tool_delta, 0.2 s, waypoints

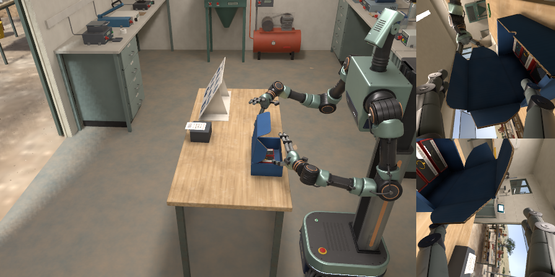R 214 947 1621, -60 21 -77, -16 -98 -13, 126, tips 0 -75 145, 12 74 147, -12 74 147. L 304 1001 1367, -41 5 91, -22 96 -16, 126, tips 0 74 146, 12 -74 146, -12 -75 146. Base. Camera 1955, -2 56 83, 100 4 0

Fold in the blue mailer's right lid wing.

R521493500500500501500t500499500i500499500m500500500 L501510500500500499500t500520489i500499500m500500500 B500500500
